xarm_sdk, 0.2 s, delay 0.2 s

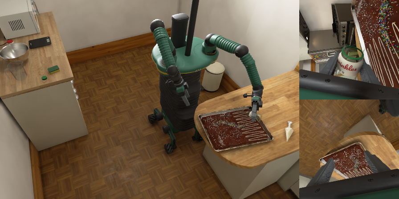R 477 -255 218, 34 35 -87, -85 51 -13, 81. L 741 137 123, 70 -68 -23, 6 37 -93, 51. Base. Camera 1351 -927 1383, -62 27 -73, 40 92 0
right.set_servo_cartesian([476.6, -254.8, 218.5, -171.5, 28.0, -116.7])
right.set_gripper_position(624)
left.set_servo_cartesian([740.6, 137.1, 123.1, -103.9, 17.5, -138.3])
left.set_gripper_position(394)
base.move(0.0, 0.0, 0.0)

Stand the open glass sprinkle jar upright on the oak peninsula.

right.set_servo_cartesian([476.5, -254.9, 218.4, -171.5, 28.1, -116.7])
left.set_servo_cartesian([740.0, 137.3, 123.6, -105.5, -30.3, -126.2])
left.set_gripper_position(285)
base.move(0.0, 0.1, 0.0)
